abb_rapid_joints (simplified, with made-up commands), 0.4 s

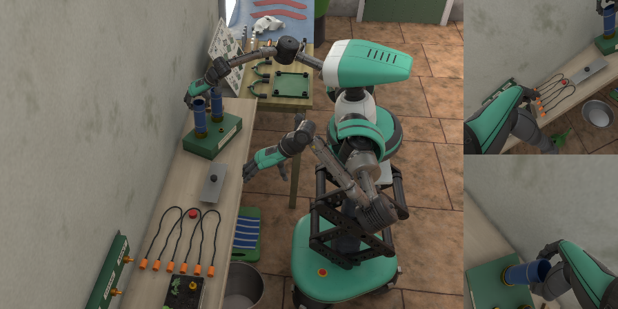R joints 118 20 -97 70 75 -73 38, 673 -71 220, 3 -20 -98, 98 19 -1, 43, tips 15 17 124, 24 74 125, 6 75 125, -10 43 56, -22 42 51. L joints 111 102 -53 117 100 -98 17, 351 429 335, 0 0 -100, -100 1 0, 96, tips 15 12 123, 21 -106 124, 4 -106 125, -13 -107 122, -28 -104 102. Torso joints 197. Base. Camera 289 1436 1316, 12 -74 -66, -99 -15 -2
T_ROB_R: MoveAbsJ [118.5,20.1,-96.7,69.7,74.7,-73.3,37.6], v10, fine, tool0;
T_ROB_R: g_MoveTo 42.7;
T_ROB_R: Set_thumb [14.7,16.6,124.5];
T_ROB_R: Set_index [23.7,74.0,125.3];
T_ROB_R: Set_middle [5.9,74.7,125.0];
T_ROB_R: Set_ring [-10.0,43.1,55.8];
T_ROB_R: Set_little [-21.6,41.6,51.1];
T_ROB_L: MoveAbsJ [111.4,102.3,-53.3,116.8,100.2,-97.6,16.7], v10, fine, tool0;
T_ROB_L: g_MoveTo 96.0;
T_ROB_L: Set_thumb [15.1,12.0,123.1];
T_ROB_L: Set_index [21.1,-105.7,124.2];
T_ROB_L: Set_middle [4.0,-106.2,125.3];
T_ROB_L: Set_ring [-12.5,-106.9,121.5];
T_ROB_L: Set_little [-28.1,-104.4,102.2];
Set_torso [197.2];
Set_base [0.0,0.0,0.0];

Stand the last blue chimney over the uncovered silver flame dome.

T_ROB_R: MoveAbsJ [117.7,20.6,-96.9,70.5,74.0,-72.7,38.3], v30, fine, tool0;
T_ROB_R: g_MoveTo 27.6;
T_ROB_R: Set_thumb [18.2,59.5,109.5];
T_ROB_R: Set_index [21.9,51.7,118.6];
T_ROB_R: Set_middle [5.6,52.3,117.0];
T_ROB_R: Set_ring [-10.1,43.4,55.6];
T_ROB_R: Set_little [-21.2,41.6,51.1];
Set_base [0.1,0.0,0.0];
